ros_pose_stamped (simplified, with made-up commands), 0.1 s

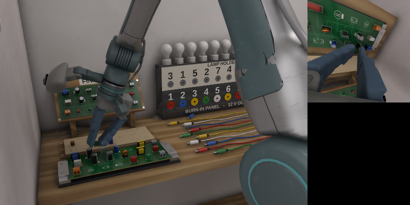R 546 52 65, 22 32 -92, 31 87 37, 13. Base. Camera -98 347 398, 75 -58 -32, -62 -78 -3
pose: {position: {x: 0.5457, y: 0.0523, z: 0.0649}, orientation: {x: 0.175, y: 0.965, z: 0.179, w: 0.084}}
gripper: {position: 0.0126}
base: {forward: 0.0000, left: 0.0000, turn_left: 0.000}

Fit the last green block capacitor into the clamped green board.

pose: {position: {x: 0.4929, y: 0.0619, z: 0.0572}, orientation: {x: 0.175, y: 0.965, z: 0.179, w: 0.079}}
gripper: {position: 0.0078}
base: {forward: -0.0002, left: 0.0000, turn_left: 0.000}
